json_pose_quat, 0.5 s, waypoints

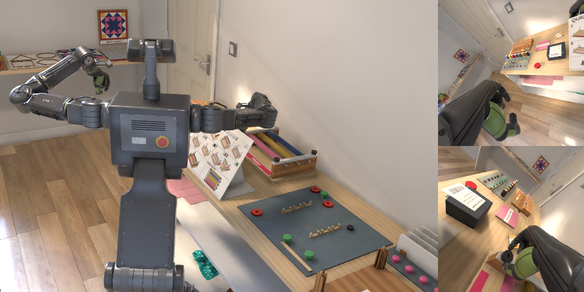R 622 -392 932, 0 1 -100, 88 48 0, 17, tips 13 24 124, 16 67 125, 6 44 72, -10 41 64, -21 40 58. L 400 267 1168, 0 -1 -100, -96 27 0, 16, tips 17 -26 107, 17 -69 108, 6 -44 74, -10 -40 66, -22 -39 60. Base. Camera -1486 -201 1857, 90 -3 -44, -1 -100 6
{"right": {"position": [0.622, -0.392, 0.932], "rotation": [0.003, -0.510, -0.860, -0.001], "gripper": 0.017, "thumb": [0.013, 0.024, 0.124], "index": [0.016, 0.067, 0.125], "middle": [0.006, 0.044, 0.072], "ring": [-0.010, 0.041, 0.064], "little": [-0.021, 0.040, 0.058]}, "left": {"position": [0.400, 0.267, 1.168], "rotation": [0.003, 0.604, -0.797, 0.003], "gripper": 0.016, "thumb": [0.017, -0.026, 0.107], "index": [0.017, -0.069, 0.108], "middle": [0.006, -0.044, 0.074], "ring": [-0.010, -0.040, 0.066], "little": [-0.022, -0.039, 0.060]}, "base": [0.000, 0.000, 0.000]}

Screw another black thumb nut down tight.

{"right": {"position": [0.622, -0.392, 0.931], "rotation": [0.003, -0.510, -0.860, 0.000], "gripper": 0.005, "thumb": [-0.003, 0.033, 0.125], "index": [0.031, 0.058, 0.125]}, "left": {"position": [0.400, 0.268, 1.168], "little": [-0.021, -0.039, 0.059]}}
